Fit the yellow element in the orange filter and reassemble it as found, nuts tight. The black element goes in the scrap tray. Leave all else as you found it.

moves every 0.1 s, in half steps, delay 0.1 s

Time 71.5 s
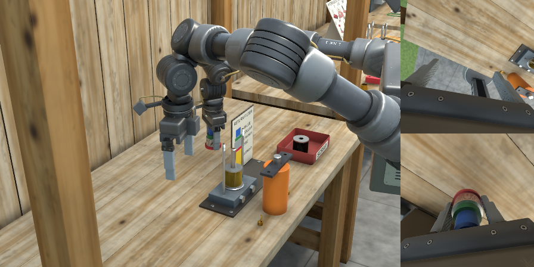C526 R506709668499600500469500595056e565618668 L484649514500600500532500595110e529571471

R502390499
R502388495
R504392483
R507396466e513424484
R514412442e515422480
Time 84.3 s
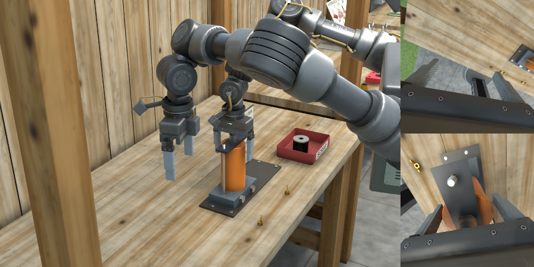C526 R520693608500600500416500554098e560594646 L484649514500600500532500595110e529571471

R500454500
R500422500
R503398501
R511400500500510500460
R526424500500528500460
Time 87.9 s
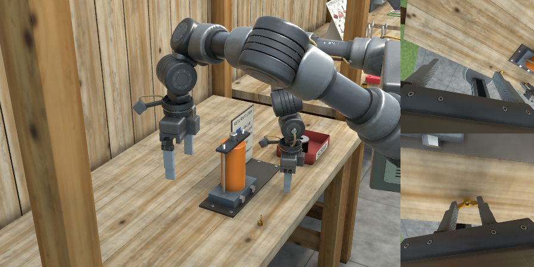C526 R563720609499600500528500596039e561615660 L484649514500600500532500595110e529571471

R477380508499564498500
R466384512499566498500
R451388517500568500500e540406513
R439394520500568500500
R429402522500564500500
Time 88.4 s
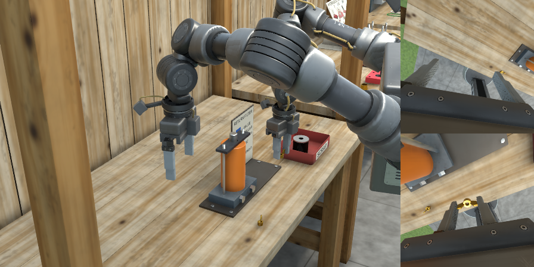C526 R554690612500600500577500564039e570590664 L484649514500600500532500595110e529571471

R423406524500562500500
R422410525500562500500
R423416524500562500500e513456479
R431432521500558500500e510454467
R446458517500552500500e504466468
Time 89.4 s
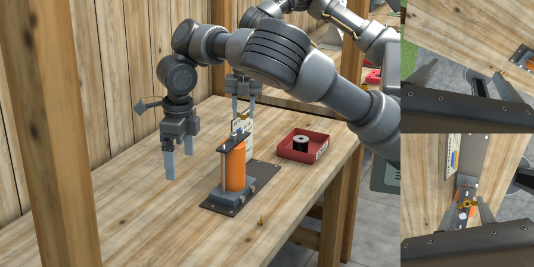C526 R528667620500600500599500485039e573579660 L484649514500600500532500595110e529571471

R501498497
hold
R500510500
R498528501
R498536501
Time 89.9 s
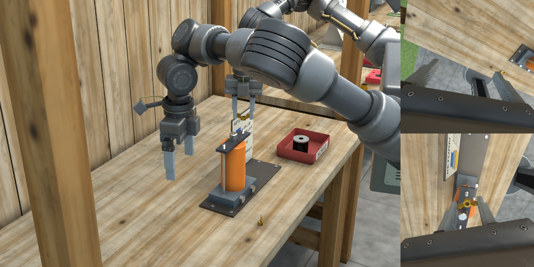C526 R529668620500600500599500485039e573581660 L484649514500600500532500595110e529571471

R497534499
R499526498
R502520499
R502512499
hold
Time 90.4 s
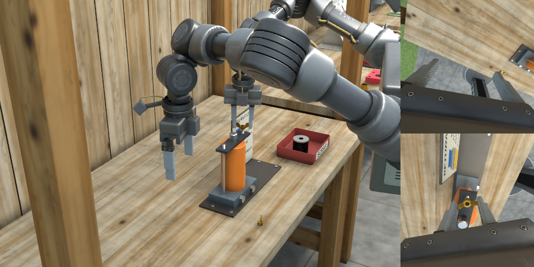C526 R528675620499600500599501485039e571585660 L484649514500600500532500595110e529571471

hold
R502510504
hold
R502504506
R502478506
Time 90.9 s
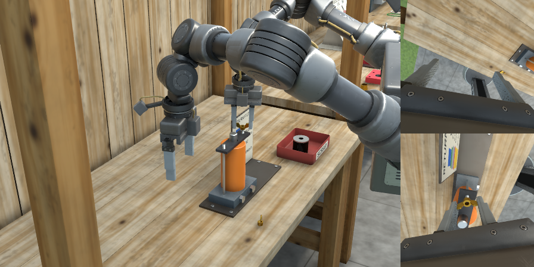C526 R528675620500600500599500485039e571585660 L484649514500600500532500595110e529571471

R502450504
R500454500
R503480497
hold
hold
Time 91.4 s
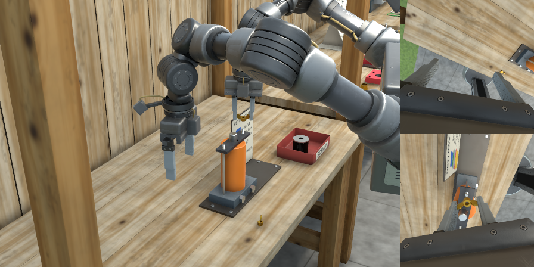C526 R528668620500600500599500485039e573581660 L484649514500600500532500595110e529571471

hold
hold
R500522500
R499544498
R499546498
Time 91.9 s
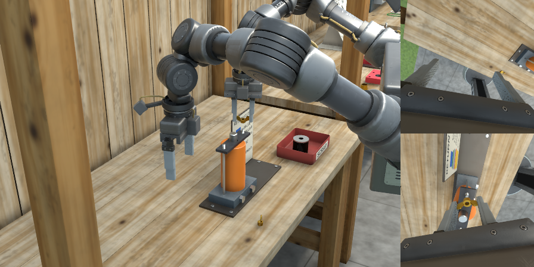C526 R528672620500600500599500485039e571584660 L485649514500600500532500595110e529571471

R497530499
R500514500
Re501496497
hold
hold
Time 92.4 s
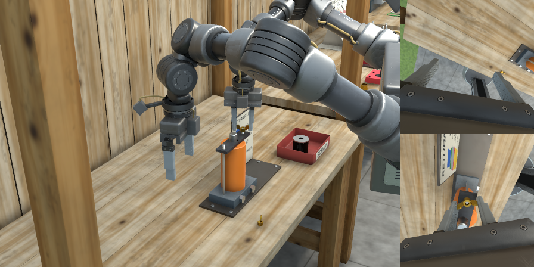C526 R528677620500600500599500485039e570585660 L484649514500600500532500595110e529571471

hold
R500506500
R500512500500508500500
R500510500500546500500
R499508498500586500500
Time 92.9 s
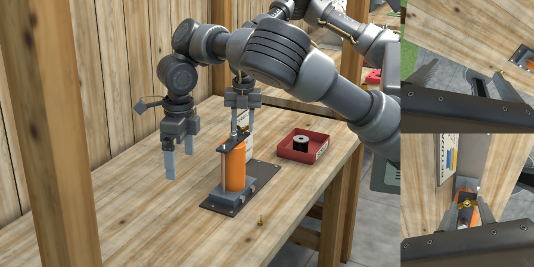C526 R528677620500600500596500473039e570587661 L485649514500600500532500595110e529571471

R498506496500608500500
R498504496500606500515e497508503
R498504496500570500500
hold
hold
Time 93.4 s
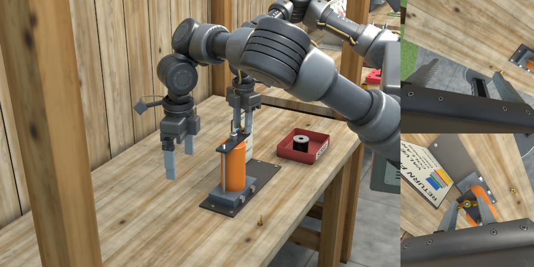C526 R528678620500600501557501418053e569589661 L484649514500600500532500595110e529571471

hold
hold
R502498499
R492494491
R483488481
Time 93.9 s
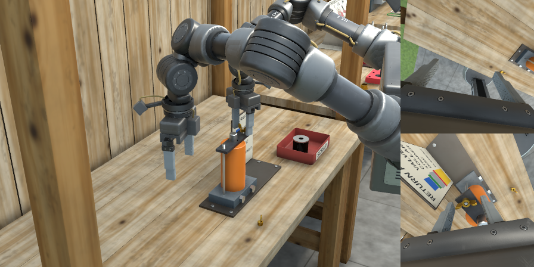C526 R527678619500600501557500418054e568589660 L484649514500600500532500595110e529571471

R490490476
R507496482
R528500505498496501500
R543500525498490501500e527490536
R555500522500486500500
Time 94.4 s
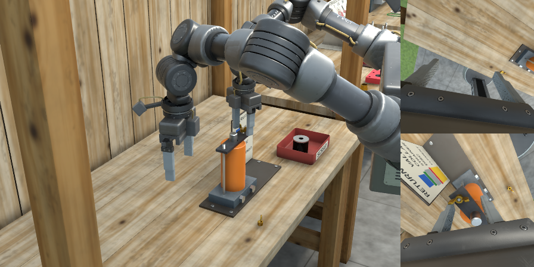C526 R530676617499600500560500420054e570588662 L484649514500600500532500595110e529571471

R559500505500486500500
R540500476499486498500
R515500454501486497500
R495500452501486497500
R478500464500486500500
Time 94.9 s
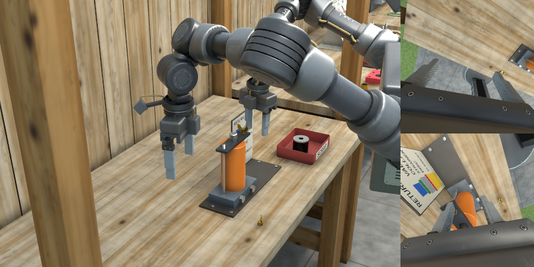C526 R538677613500600501569501428054e570586660 L484649514500600500532500595110e529571471

R461500480498486501500
R454500498500486500500
R464500527500486500500
R481502547500486500500
R503500551500486500500e521492534
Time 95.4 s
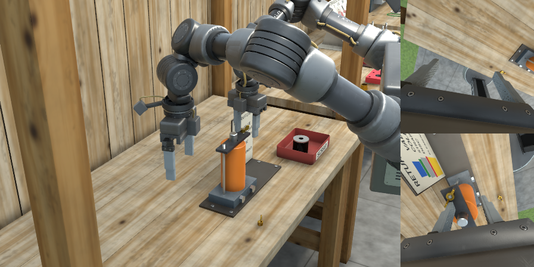C526 R530677614500600500578500438053e568587658 L484649514500600500532500595110e529571471

R522500545501486502500e525490537
R540500533501486502500e527492538
R553502516500486500500e525494533
R546500486500486500500
R529500461500486500500
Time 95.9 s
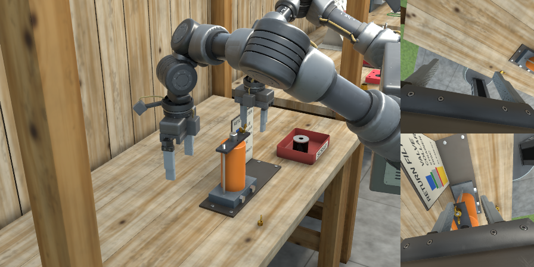C526 R539677620499600500585501448054e574585666 L484649514500600500532500595110e529571471

R508500453499486498500
R489500459501486497500
R468500470500486500500
R455500482500486500500
R458500514500486500500
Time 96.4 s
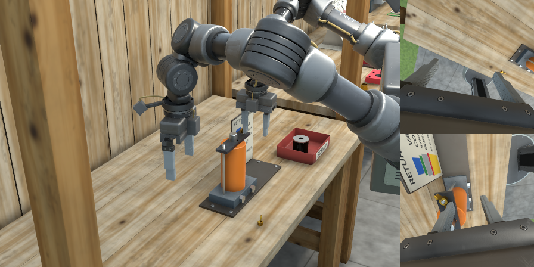C526 R535677612500600500591500459053e569585658 L484649514500600500532500595110e529571471

R469500539500486500500
R487500551498486501500
R506500550499486503500e523492534
R530502544501486502500
R546500530500488500500
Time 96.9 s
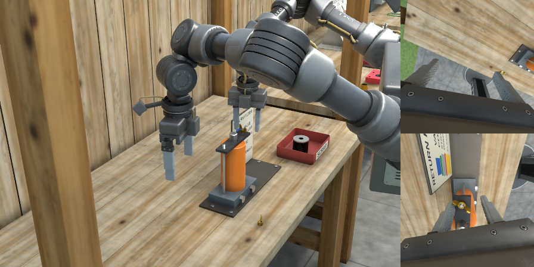C526 R533677622500600500596500472054e573585664 L484649514500600500532500595110e529571471

R549500503502488499500
R539500474502486499500
R521500458500486500500
R502498455500486500500
R479500461500486500500
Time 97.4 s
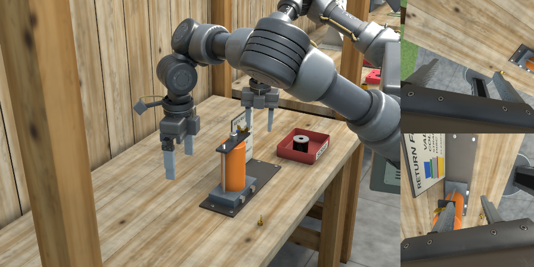C526 R541677617500600500599500483054e573584664 L484649514500600500532500595110e529571471

R461500471499484498500
R454500500499486498500
R458500529498486501500
R473500544499486503500
R495500548501486502500e518494523
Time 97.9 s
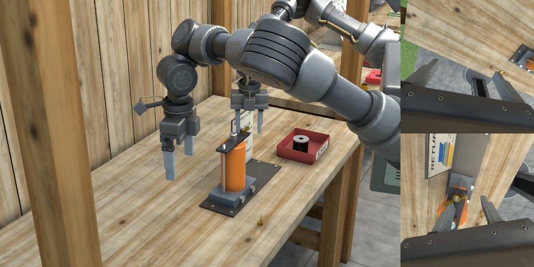C526 R532677619500600500600500496053e571585661 L484649514500600500532500595110e529571471

R517500549501486502500e526490530
R533500542500486500500
R544500516500488500500
R545500487500488500500
R534500468502486499500
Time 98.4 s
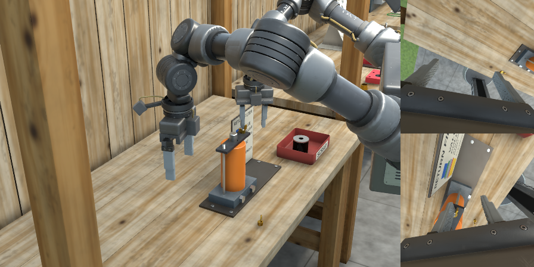C526 R539677625499600500600501509054e577583668 L484649514500600500532500595110e529571471

R514500461502486499500
R489500455
R469500454
R455500482
R451500508
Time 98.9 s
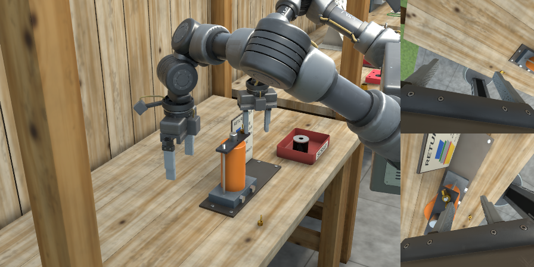C526 R536677616500600501599500514053e571583660 L484649514500600500532500595110e529571471

R457500512498498501500
R468502503
R481504506e497498493
R488506518
R495502518
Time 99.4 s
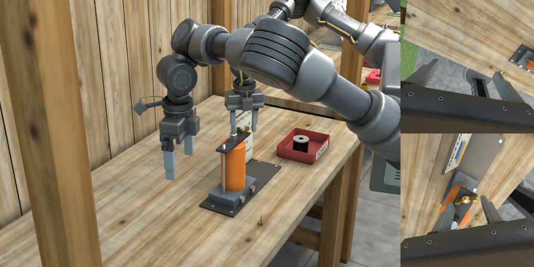C526 R528678619500600500599500515054e570584659 L484649514500600500532500595110e529571471

hold
R501500502
R500500500500502500476
hold
R502500499500500500500
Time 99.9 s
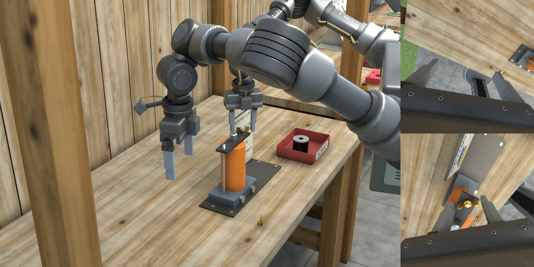C526 R528678620500600500599500515043e570584659 L484649514500600500532500595110e529571471

hold
hold
hold
R500500500500506500500
R498500501500538500500
R498500501500572500500
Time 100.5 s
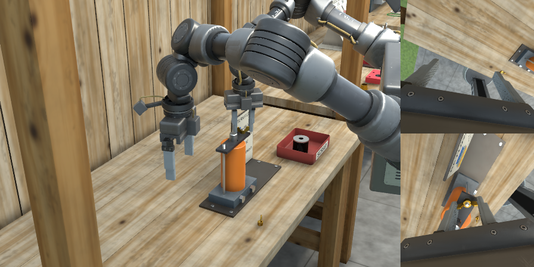C526 R528678620500600500599500511039e570585660 L484649514500600500532500595110e529571471

R498500501500590500500
R500500500500588500500e496514506
R500500500500556500500
R500500500500522500500
hold
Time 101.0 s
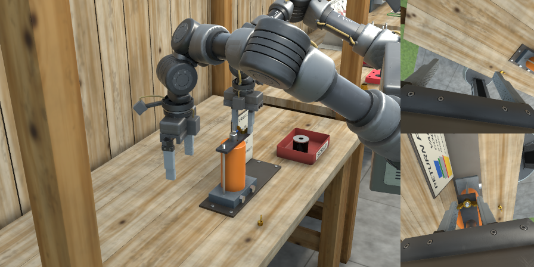C526 R528678620500600500587500450039e570588661 L484649514500600500532500595110e529571471

hold
R500500500500500500515
hold
hold
hold
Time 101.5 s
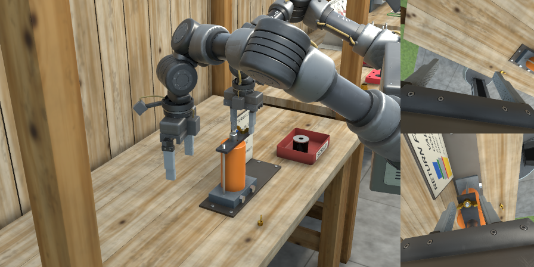C526 R528678620500600500586500450054e570588661 L484649514500600500532500595110e529571471

R500494500
R500472500500496500500
R500448496500488500500
R505434481500466500500
R509440461500444500500e512450467
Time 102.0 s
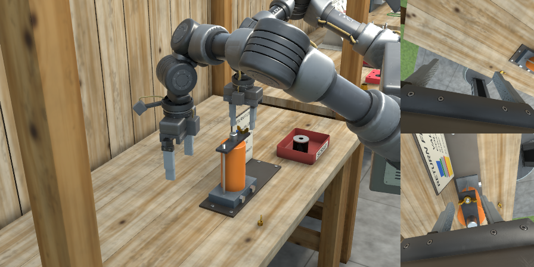C526 R528671620500600500589500455054e572582660 L484649514500600500532500595110e529571471

R513474435500436500500e495466454
R517516414500438500500
R519542398500440500500
R520552391500438500500
R520554391500436500500
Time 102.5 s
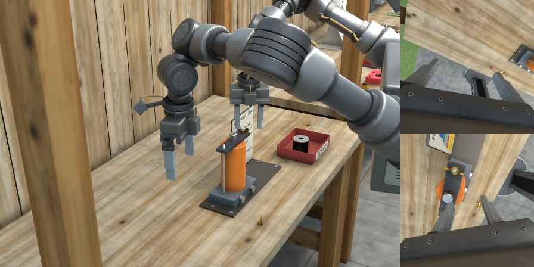C526 R532671599500600500600500510054e565581644 L484649514500600500532500595110e529571471

R523558392500434500500
R523568401500432500500e466534412
R518582411498430501500e470542415
R514598431498428501500
R509610450498426501500
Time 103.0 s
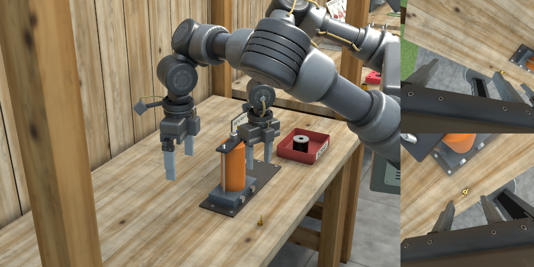C526 R537690573500600500575500566054e556591622 L484649514500600500532500595110e529571471

R506614473500430500500
R503614488500438500500e475592474
R501594497499456503500e481590495
R500570500498474501500e486578508
R500536504500488500500e493544509
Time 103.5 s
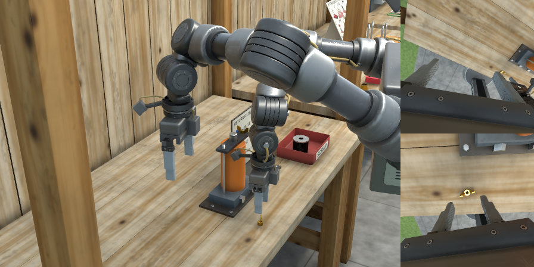C526 R538717568500600500531500595054e550613616 L484649514500600500532500595110e529571471

hold
hold
hold
hold
R499518498
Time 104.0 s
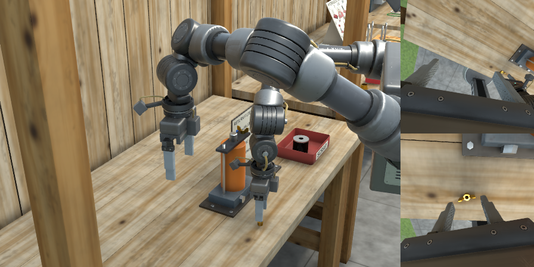C526 R538720568500600500528500596054e550615617 L484649514500600500532500595110e529571471

R499536498e496538502
R500538500e496546506
R500528500498500501475e499534507
R500514500e500516504
R500504500501500502500e501508497
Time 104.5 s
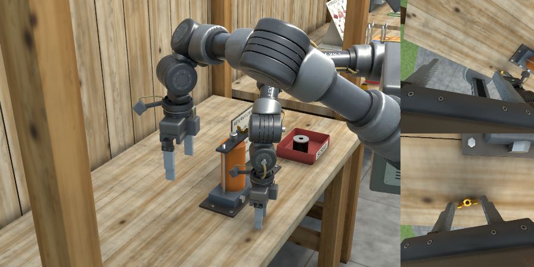C526 R538727568500600500528500596047e550623617 L484649514500600500532500595110e529571471

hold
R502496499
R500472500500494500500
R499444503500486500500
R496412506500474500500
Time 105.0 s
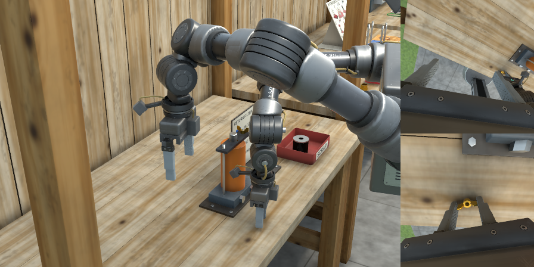C526 R538724568499600500525500597039e550619618 L484649514500600500532500595110e529571471

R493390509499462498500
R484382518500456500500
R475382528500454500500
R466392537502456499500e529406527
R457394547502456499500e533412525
